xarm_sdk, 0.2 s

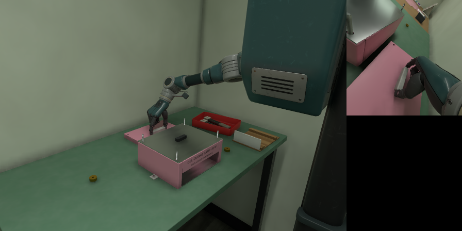R 620 -176 838, 0 0 -100, 5 100 0, 50, tips 15 3 125, 14 91 125, 7 45 63, -10 43 56, -20 38 54. Camera -114 592 1322, 60 -71 -36, -76 -65 3
arm.set_servo_cartesian([620.0, -175.7, 837.7, 179.8, 0.1, 177.0])
arm.set_gripper_position(442)
arm.move_thumb(14.9, 2.7, 124.8)
arm.move_index(14.3, 90.6, 125.4)
arm.move_middle(6.6, 44.8, 62.9)
arm.move_ring(-10.0, 42.9, 56.1)
arm.move_little(-20.4, 38.3, 53.7)

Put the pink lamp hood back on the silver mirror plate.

arm.set_servo_cartesian([619.7, -175.9, 848.5, 179.8, 0.1, 177.0])
arm.set_gripper_position(309)
arm.move_thumb(17.9, 47.6, 117.1)
arm.move_index(18.7, 46.8, 117.1)
arm.move_middle(6.6, 44.8, 63.2)
arm.move_ring(-10.1, 42.8, 55.7)
arm.move_little(-19.6, 38.2, 54.2)
